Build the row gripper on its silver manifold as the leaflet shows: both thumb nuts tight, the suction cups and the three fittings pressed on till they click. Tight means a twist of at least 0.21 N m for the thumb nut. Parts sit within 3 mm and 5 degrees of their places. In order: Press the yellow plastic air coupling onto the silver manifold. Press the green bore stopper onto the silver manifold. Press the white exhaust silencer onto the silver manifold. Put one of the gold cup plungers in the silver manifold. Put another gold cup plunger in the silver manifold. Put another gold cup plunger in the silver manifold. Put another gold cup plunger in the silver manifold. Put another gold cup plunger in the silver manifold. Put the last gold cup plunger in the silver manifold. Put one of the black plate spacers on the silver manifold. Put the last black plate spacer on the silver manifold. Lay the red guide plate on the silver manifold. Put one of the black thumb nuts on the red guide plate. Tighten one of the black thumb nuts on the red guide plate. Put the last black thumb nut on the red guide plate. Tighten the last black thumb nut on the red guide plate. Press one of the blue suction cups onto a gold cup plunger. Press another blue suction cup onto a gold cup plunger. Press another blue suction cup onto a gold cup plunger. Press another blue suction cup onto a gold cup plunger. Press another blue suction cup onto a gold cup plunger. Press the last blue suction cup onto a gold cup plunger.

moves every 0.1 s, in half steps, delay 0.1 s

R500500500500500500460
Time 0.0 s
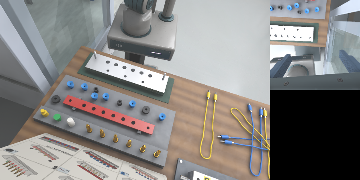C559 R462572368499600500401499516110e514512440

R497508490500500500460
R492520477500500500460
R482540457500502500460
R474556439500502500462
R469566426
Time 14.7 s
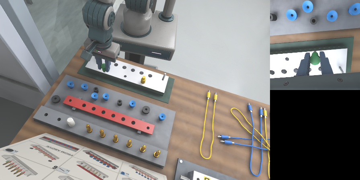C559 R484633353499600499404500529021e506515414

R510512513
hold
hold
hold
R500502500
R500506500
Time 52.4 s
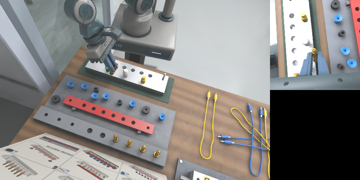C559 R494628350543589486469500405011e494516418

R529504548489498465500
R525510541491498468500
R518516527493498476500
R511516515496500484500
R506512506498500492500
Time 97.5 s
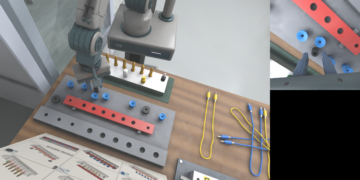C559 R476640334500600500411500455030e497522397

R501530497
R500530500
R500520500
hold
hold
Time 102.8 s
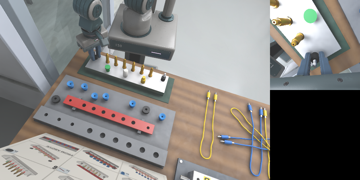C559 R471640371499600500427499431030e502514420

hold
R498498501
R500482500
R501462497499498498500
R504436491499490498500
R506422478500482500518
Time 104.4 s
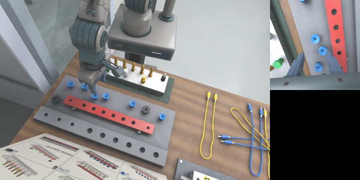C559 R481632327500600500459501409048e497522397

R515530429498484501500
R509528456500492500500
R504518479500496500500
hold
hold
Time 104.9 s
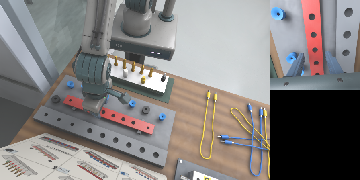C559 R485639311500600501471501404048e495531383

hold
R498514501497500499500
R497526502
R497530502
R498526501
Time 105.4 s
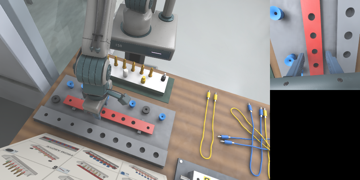C559 R485642311500600499471499404048e494532382

R500516500
hold
hold
R501500502498502501473
hold
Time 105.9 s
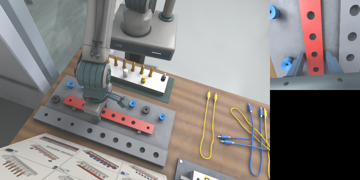C559 R484646311500600499471499404048e494533381

R500500500500500500500
hold
hold
hold
R500480500
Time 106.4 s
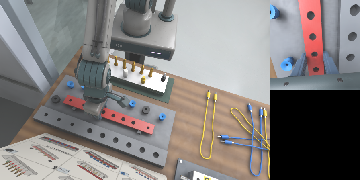C559 R484646311500600499471499404036e494533381

R501458506
R508434526
R514426549
R522438575
R527460593
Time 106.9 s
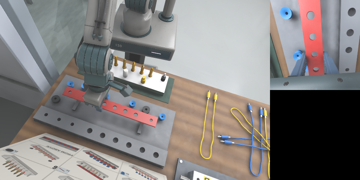C559 R486634316500600499471499404036e497526390

R531474602
R533478606
R533480606
R533482606
R531490602
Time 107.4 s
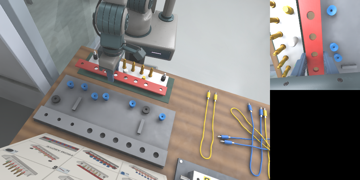C559 R494626342499600498471498404036e506515414

R527500593
R520512563
R511520535
R505516513
R502506503
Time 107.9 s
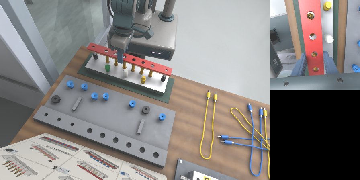C559 R500627362499600499471499404036e513512430

hold
hold
R500502500
R500506500
R500510500501500497500
R500510500
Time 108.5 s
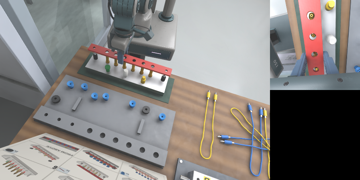C559 R500629363500600499471499404036e512512429

R500510500
R500510500
R500510500
R500510500
R500510500
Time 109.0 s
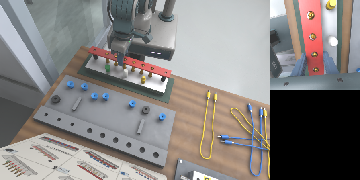C559 R500632363501600499471500404036e511512426

R500510500
R500510500
R500512500
R500512500
R500510500
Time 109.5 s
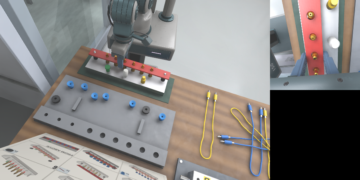C559 R500635363501600499471500404036e510513423

R500510500
R500508500
hold
hold
R500502500500500500510
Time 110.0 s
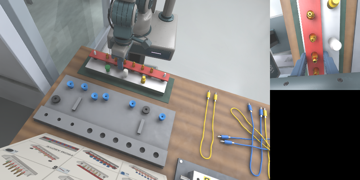C559 R500637363501600499471499404036e509513421

R500502500500500500508
hold
hold
R500492500
R502474499500496500500
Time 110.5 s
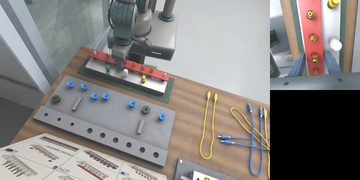C559 R500638363501600499471499404044e509513421

R502452496500490500500
R507432489500480500500
R514434476500470500500
R524458454500464500500
R535488432502462499500
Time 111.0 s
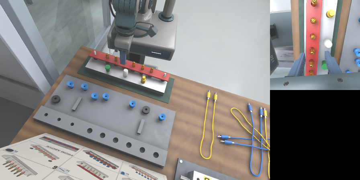C559 R502624359500600499488499401044e513512429

R545512417502462499500
R548524411500464500500
R549530408498466501500
R550532407498466501500
R550532407497466499500
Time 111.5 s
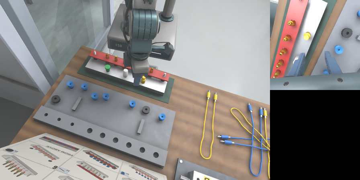C559 R514628336500600500521500402044e508516410

R547532413499466498500
R539534427500468500500
R530538444498472501500
R520536466497480499500
R509528483497488499500
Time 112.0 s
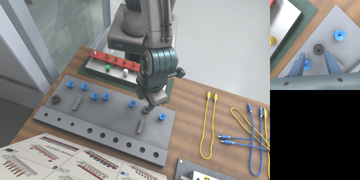C559 R525637317500600500548500412044e507526388

R503514494
hold
R500500500500500500500
R498500501
R498504501
R498516501
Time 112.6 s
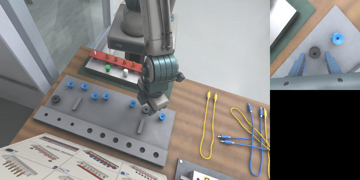C559 R526640316500600500551499414044e507528384

R498526501
R500528500
R500522500
R500512500
hold
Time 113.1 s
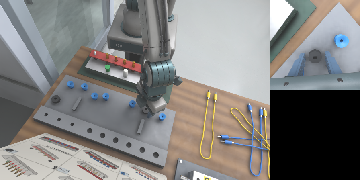C559 R526646316500600500551499414044e507530381

hold
R500500500500500500471
hold
hold
hold
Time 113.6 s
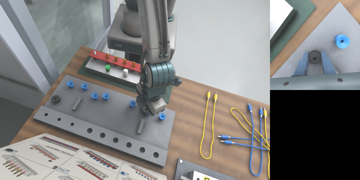C559 R526646316500600500551499414027e507531381

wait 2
R498482501500496500500
R499464503500490500500
R504446511500482500500
R513438523500474500500
R520444539500468500500
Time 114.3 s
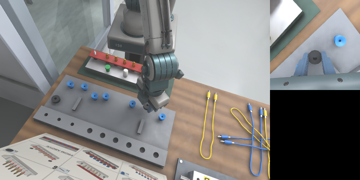C559 R526638317500600499559499419027e506528385

R525456552500466500500
R533470566502466499500
R539476577503466501500
R542482582501466502500
R540486578500466500500
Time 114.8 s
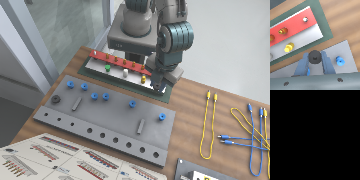C559 R535628334500600500581500441027e508520400

R533492566500470500500
R525496552502474499500
R521504536502480499500
R515510526500488500500
R506508515
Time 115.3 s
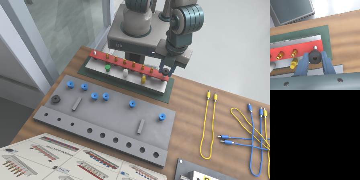C559 R542627348500600500592500462027e512515412

hold
R500500500
hold
hold
R500504500
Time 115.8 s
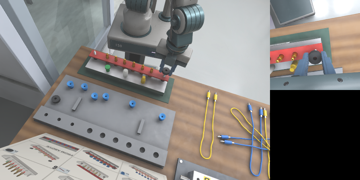C559 R543628349500600499593500463027e513515413

R502510499502498499500
R502512499
R502510499
R500510500
R500512500
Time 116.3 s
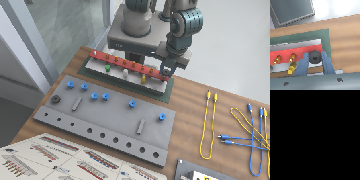C559 R543630349500600500593500464027e512516410

R500512500
R500508500
hold
hold
R499502498499544498500
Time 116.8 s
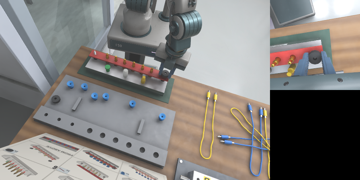C559 R543632349500600500593500464027e512516409

R499502498500590500500
R499502498500608500500
R501502497498610501500
R501502497500610500500
R501502497500610500500
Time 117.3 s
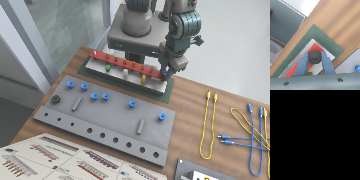C559 R543632349501600500538500408027e514516410

R501502497500610500500
R501502497500612500500
R501502497501612502500
R501502497500610500500
R501502497500610500500
